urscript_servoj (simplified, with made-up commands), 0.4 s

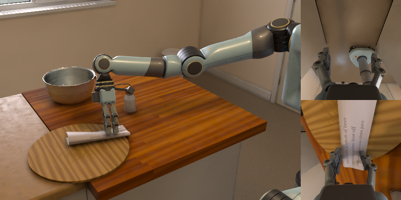R joints 71 24 27 33 -97 -8, 661 -418 941, 14 38 -91, -14 -91 -40, 56. L joints 53 0 54 0 -111 0, 608 241 856, -10 0 -99, 0 -100 0, 104. Torso joints 422. Camera 1105 508 1565, -50 -75 -45, -83 55 0
right: servoj([1.2426, 0.4251, 0.4798, 0.5753, -1.7011, -0.1479])
right: rq_move(119)
left: servoj([0.9319, 0.0006, 0.9506, 0.0016, -1.9365, 0.0002])
left: rq_move(0)
set_torso([0.422])

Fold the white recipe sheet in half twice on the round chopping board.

right: servoj([1.2630, 0.3678, 0.4728, 0.3867, -1.7081, -0.1357])
left: servoj([0.9336, 0.0000, 0.9472, 0.0008, -1.9350, 0.0003])
